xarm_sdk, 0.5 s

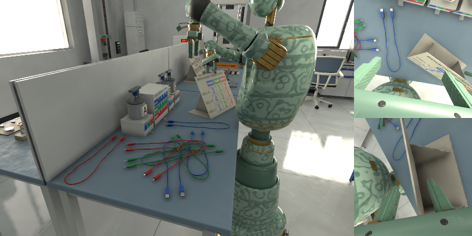R 338 -229 237, -20 63 -75, 81 -32 -49, 50. L 411 -19 372, 0 0 -100, 0 -100 0, 110. Base. Camera 122 1119 499, 29 -87 -40, -95 -32 1
right.set_servo_cartesian([338.5, -229.2, 236.6, -147.0, -26.2, 52.3])
right.set_gripper_position(384)
left.set_servo_cartesian([411.3, -19.3, 372.2, -180.0, 0.1, 0.0])
left.set_gripper_position(850)
base.move(0.0, 0.0, 0.0)

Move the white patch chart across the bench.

right.set_servo_cartesian([333.4, -215.7, 220.4, -147.0, -26.2, 52.3])
left.set_servo_cartesian([411.1, -19.2, 372.3, -180.0, 0.0, 0.0])
